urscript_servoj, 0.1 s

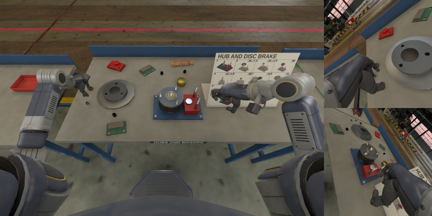R joints 81 53 -70 117 72 -85 -17, 411 -253 197, 2 1 -100, 76 65 2, 28, tips 17 17 107, 16 77 107, 6 43 74, -10 41 66, -21 40 59. L joints 63 51 -62 77 39 -66 9, 571 419 100, -1 -1 -100, -98 -18 1, 22, tips 15 -20 124, 15 -70 125, 7 -43 74, -9 -41 66, -21 -39 59. Torso joints 626. Base. Head 0 57. Camera 102 0 654, 54 0 -84, 0 -100 0
servoj([1.4159, 0.9167, -1.2196, 2.0370, 1.2652, -1.4756, -0.3030]) # right
rq_move(181) # right
set_thumb([0.017, 0.017, 0.107]) # right
set_index([0.016, 0.077, 0.107]) # right
set_middle([0.006, 0.043, 0.074]) # right
set_ring([-0.010, 0.041, 0.066]) # right
set_little([-0.021, 0.040, 0.059]) # right
servoj([1.1028, 0.8874, -1.0761, 1.3422, 0.6843, -1.1572, 0.1611]) # left
rq_move(197) # left
set_thumb([0.015, -0.020, 0.124]) # left
set_index([0.015, -0.070, 0.125]) # left
set_middle([0.007, -0.043, 0.074]) # left
set_ring([-0.009, -0.041, 0.066]) # left
set_little([-0.021, -0.039, 0.059]) # left
set_torso([0.626])
set_base([0.000, 0.000, 0.0000])
set_head([0.0016, 0.9993])

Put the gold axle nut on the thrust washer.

servoj([1.5177, 0.9482, -1.1641, 1.9928, 1.4084, -1.5640, -0.4784]) # right
rq_move(180) # right
set_thumb([0.017, 0.017, 0.106]) # right
set_middle([0.006, 0.044, 0.073]) # right
set_ring([-0.010, 0.040, 0.066]) # right
set_little([-0.021, 0.040, 0.058]) # right
servoj([0.9017, 0.9396, -1.0134, 1.0502, 0.4992, -1.0498, 0.4408]) # left
rq_move(195) # left
set_index([0.015, -0.073, 0.125]) # left
set_middle([0.006, -0.044, 0.074]) # left
set_ring([-0.010, -0.041, 0.065]) # left
set_little([-0.022, -0.039, 0.059]) # left
set_base([0.000, 0.000, -0.0003])
